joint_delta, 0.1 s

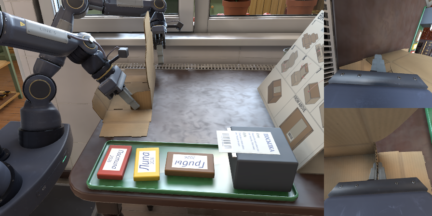R joints -60 30 -11 102 -47 44 71, 444 81 22, 60 8 -80, 12 -99 -1, 2. L joints 33 24 9 66 17 92 -17, 489 356 66, 13 -64 -76, 8 -76 65, 0. Torso joints 209. Base. Camera 630 -631 410, -12 87 -48, 99 13 -3

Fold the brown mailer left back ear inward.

R505510498502503498502498 L524498506558538457466500 B500500500
